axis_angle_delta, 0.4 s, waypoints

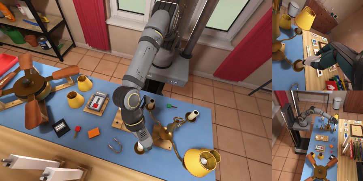R 596 8 1012, -1 0 -100, 67 74 -1, 13, tips 12 21 104, 13 56 105, 5 36 61. Base. Camera 704 -23 1511, -54 -10 -83, -27 96 6

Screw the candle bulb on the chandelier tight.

position: -0.1 -0.1 -0.1; rotation: 0.00 0.00 -1.00 51.3; gripper: 0.0; thumb: 0.2 1.2 -0.3; index: 0.2 -1.0 -0.3; middle: 0.0 0.0 -0.4
base: 0.0 0.0 0.0
